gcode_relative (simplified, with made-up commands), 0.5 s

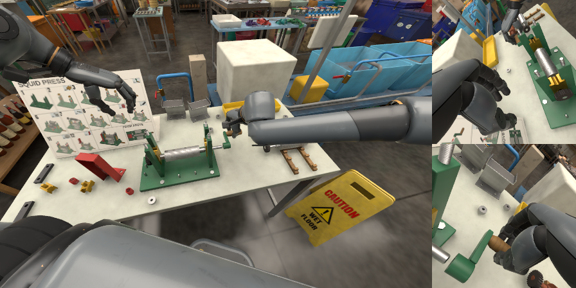R 534 54 895, 2 0 -100, 87 50 2, 16, tips 16 32 123, 25 64 124, 6 64 124, -14 63 121. L 402 390 1040, 0 0 -100, -64 77 0, 32, tips 16 -22 123, 26 -71 125, 6 -71 125, -15 -71 121. Base. Head 14 50. Camera 125 19 1308, 62 16 -77, 25 -97 0

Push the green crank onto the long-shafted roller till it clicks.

T1 G91 G1 X-6.6 Y12.5 Z-0.3 A-0.1 B-0.1 C0.5 S1.2
T2 G91 G1 X0.0 Y0.0 Z0.0 A0.0 B0.0 C0.0 S32.7
